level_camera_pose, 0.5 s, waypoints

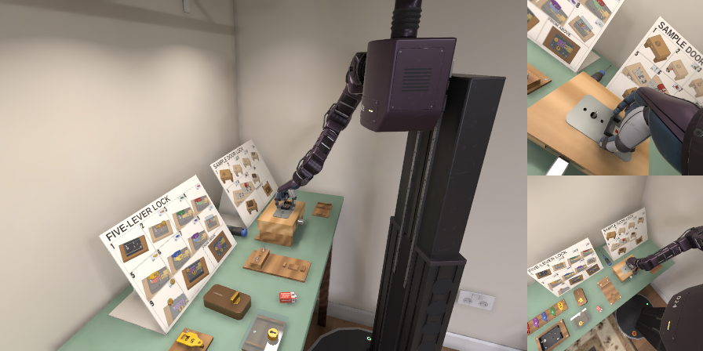R 75 543 1042, -3 99 -11, -93 1 36, 29, tips 12 11 105, 12 67 105, 6 36 58, -8 34 51, -18 34 46. Base. Camera 652, -1 37 93, 100 2 0
R519636510497599489407501536029t500500500i500500500m500500500r500500500l500500500 B500500500

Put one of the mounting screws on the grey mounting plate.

R519629511497599489406501535029t501500500i501500500m500501504r500499504l500499503
